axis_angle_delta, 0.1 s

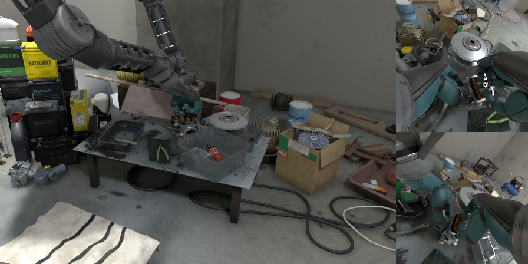R 479 28 94, 0 0 -100, 99 14 0, 4, tips 17 33 106, 18 61 108, 7 43 74, -10 40 66. L 477 65 59, -28 -70 -66, -89 -8 46, 17, tips 16 -24 124, 15 -68 125, 7 -45 62, -10 -43 56. Base. Camera 459 -1126 639, 4 89 -46, 100 -4 2

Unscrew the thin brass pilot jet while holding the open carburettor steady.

right position: -0.1 0.2 0.0; rotation: 0.00 0.00 -1.00 20.0; gripper: 0.4; thumb: 0.1 -0.1 0.0; index: 0.0 0.0 0.0; middle: 0.0 0.0 0.0; ring: 0.0 0.0 0.0
left position: 0.0 0.1 0.0; gripper: 0.2; thumb: 0.0 -0.8 -0.1; index: 0.1 0.8 -0.2; middle: 0.0 0.0 0.0; ring: 0.0 0.0 0.0
base: 0.0 0.0 0.0
